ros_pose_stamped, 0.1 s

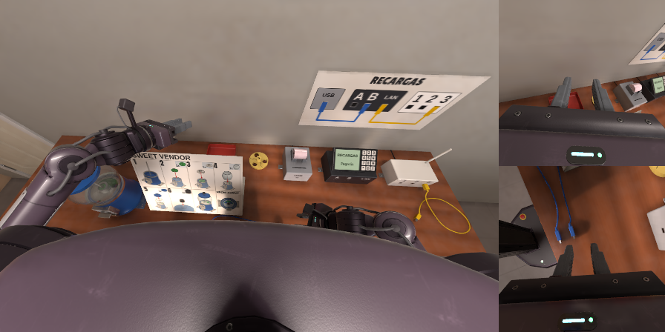R 239 -171 143, 19 37 -91, 95 -29 8, 28. L 485 243 357, 79 -45 -41, -40 -89 21, 34. Base. Camera 117 4 768, 48 3 -88, 6 -100 0
right_pose: {position: {x: 0.2395, y: -0.1706, z: 0.1427}, orientation: {x: -0.779, y: -0.589, z: -0.192, w: 0.095}}
right_gripper: {position: 0.0277}
left_pose: {position: {x: 0.4853, y: 0.2426, z: 0.3570}, orientation: {x: 0.832, y: -0.121, z: 0.504, w: 0.198}}
left_gripper: {position: 0.0337}
base: {forward: 0.0000, left: 0.0000, turn_left: 0.000}

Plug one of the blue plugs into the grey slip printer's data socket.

right_pose: {position: {x: 0.2129, y: -0.1455, z: 0.0997}, orientation: {x: -0.752, y: -0.645, z: -0.114, w: 0.074}}
left_pose: {position: {x: 0.4873, y: 0.2418, z: 0.3533}, orientation: {x: 0.830, y: -0.103, z: 0.515, w: 0.187}}
base: {forward: 0.0000, left: 0.0002, turn_left: 0.000}
